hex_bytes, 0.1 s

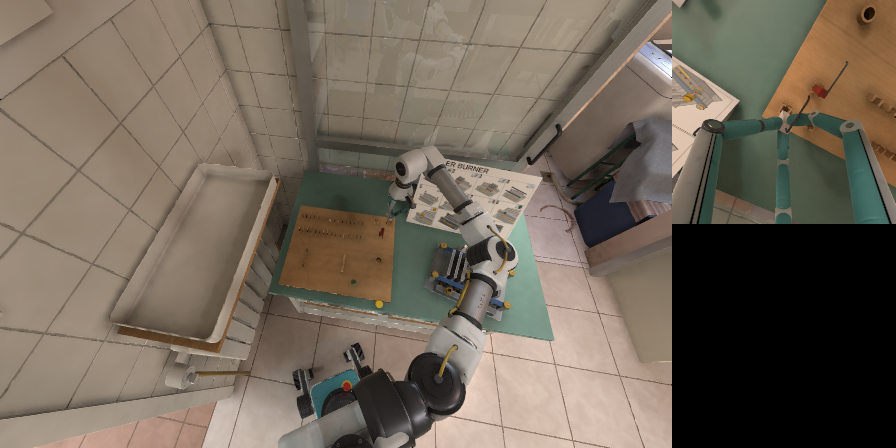R 232 894 566, 0 100 0, -99 0 16, 7, tips 0 -8 197, 11 5 199, -9 4 199. Base. Camera 987, 0 87 50, 100 0 0

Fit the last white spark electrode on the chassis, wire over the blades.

81E7AD6DD800800800F05800800800800800800800800800800800800
